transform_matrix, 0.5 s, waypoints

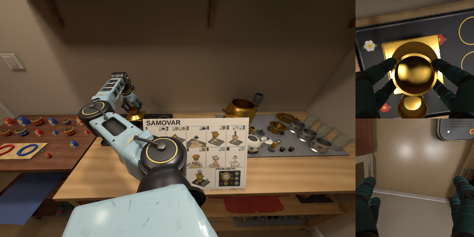R 329 -476 1086, 0 0 -100, 0 100 0, 112, tips 19 -66 131, 19 66 131, -19 66 131, -19 -66 131. L -76 798 932, 8 23 -97, 94 -35 0, 53, tips 18 34 130, 19 -34 131, -19 -34 131, -19 34 131. Base. Head 78 36. Camera 67 88 1339, 17 79 -59, 98 -21 0
right matrix: -1.000 0.001 0.000 0.329 0.001 1.000 0.001 -0.476 0.000 0.001 -1.000 1.086; gripper: 0.112; thumb: 0.019 -0.066 0.131; index: 0.019 0.066 0.131; middle: -0.019 0.066 0.131; ring: -0.019 -0.066 0.131
left matrix: 0.340 0.937 0.084 -0.076 0.909 -0.350 0.228 0.798 0.243 -0.001 -0.970 0.932; gripper: 0.053; thumb: 0.018 0.034 0.130; index: 0.019 -0.034 0.131; middle: -0.019 -0.034 0.131; ring: -0.019 0.034 0.131
base: 0.000 0.000 0.000
head: 1.362 0.625

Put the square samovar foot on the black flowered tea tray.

right matrix: -1.000 0.001 0.000 0.329 0.001 1.000 0.000 -0.477 0.000 0.000 -1.000 1.086
left matrix: 0.355 0.931 0.079 -0.104 0.903 -0.364 0.228 0.807 0.241 -0.010 -0.970 0.890; gripper: 0.038; thumb: 0.018 0.019 0.127; index: 0.021 -0.012 0.125; middle: -0.017 -0.010 0.125; ring: -0.017 0.011 0.125
